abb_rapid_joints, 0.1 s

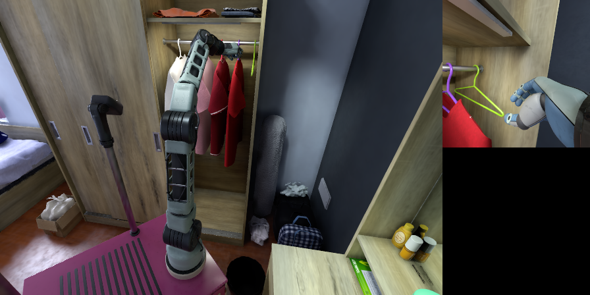R joints -36 4 9 56 -52 63 82, 761 242 1454, 65 36 -67, 74 -50 45, 23, tips 13 22 104, 20 58 105, 5 58 105, -8 34 56, -18 33 50. Camera 54 -645 1588, 50 70 -51, 82 -57 1
MoveAbsJ [-35.9,4.2,9.5,55.9,-51.8,63.0,82.3], vmax, fine, tool0;
g_MoveTo 23.2;
Set_thumb [12.8,21.9,104.5];
Set_index [19.6,57.6,105.3];
Set_middle [5.1,57.8,105.4];
Set_ring [-8.4,33.9,55.7];
Set_little [-18.3,33.0,49.8];

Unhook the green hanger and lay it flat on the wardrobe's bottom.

MoveAbsJ [-38.1,7.6,8.5,56.1,-63.6,65.5,92.4], vmax, fine, tool0;
g_MoveTo 24.8;
Set_thumb [13.0,21.1,104.6];
Set_index [19.6,57.9,105.3];
Set_middle [5.0,58.0,105.7];
Set_ring [-8.4,33.9,56.1];
Set_little [-17.2,32.7,50.0];
